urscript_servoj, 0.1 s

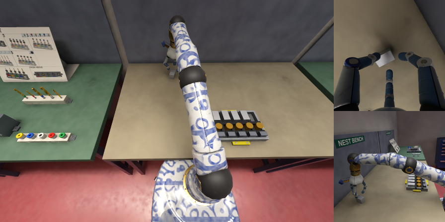R joints -14 56 -15 32 13 86 79, 701 108 929, 12 2 -99, 29 -96 2, 48, tips 0 -32 147, 28 16 147, -28 16 147. Torso joints 403. Base. Head 0 55. Camera 12 151 1417, 57 0 -82, 0 -100 0
servoj([-0.2418, 0.9709, -0.2627, 0.5585, 0.2232, 1.5004, 1.3787])
rq_move(169)
set_thumb([0.000, -0.032, 0.147])
set_index([0.028, 0.016, 0.147])
set_middle([-0.028, 0.016, 0.147])
set_torso([0.403])
set_base([0.000, 0.000, 0.0000])
set_head([0.0005, 0.9614])

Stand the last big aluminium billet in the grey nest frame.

servoj([-0.2420, 0.9835, -0.2647, 0.5377, 0.2250, 1.5174, 1.4001])
set_index([0.028, 0.016, 0.146])
set_base([0.000, 0.000, -0.0001])
set_head([-0.0017, 0.9602])
